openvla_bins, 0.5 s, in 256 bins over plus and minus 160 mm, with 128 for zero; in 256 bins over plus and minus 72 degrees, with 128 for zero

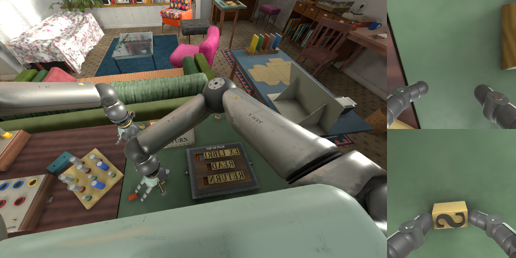R -163 253 622, -3 59 80, -78 49 -39, 36, tips 0 -28 145, 23 100 132, 0 25 147, -23 103 129. L -300 63 687, 0 58 81, 100 4 -3, 48, tips 0 33 145, 23 -103 129, 0 -32 146, -23 -96 135. Base. Head -9 54. Camera 683, 0 -58 -81

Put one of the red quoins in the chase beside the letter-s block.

128 129 129 128 128 128 38 128 129 127 128 124 131 128 125 127 128 123 132 110 82 161 128 127 129 97 128 128 128 128 128 128 128 128 128 128 128 128 128 128 128 128 128
